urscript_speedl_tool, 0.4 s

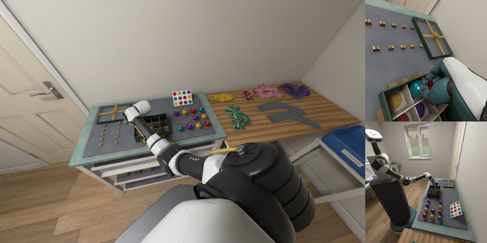R -292 631 520, 1 100 -1, -79 1 62, 0, tips 15 36 124, 16 57 125, 7 45 63, -10 42 56, -22 42 51. Base. Head -42 49. Camera 717, 0 75 66, 100 0 0

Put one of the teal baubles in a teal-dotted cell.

speedl(in_tool([0.001, -0.001, 0.019, 0.00, 0.00, 0.00]), a=5)
rq_move(255)
set_thumb([0.000, 0.000, 0.000])
set_index([0.000, 0.000, 0.000])
set_middle([0.000, 0.000, 0.000])
set_ring([0.000, 0.000, 0.000])
set_little([0.000, 0.000, 0.000])
set_base([0.000, 0.000, 0.000])
set_head([0.00, 0.00])
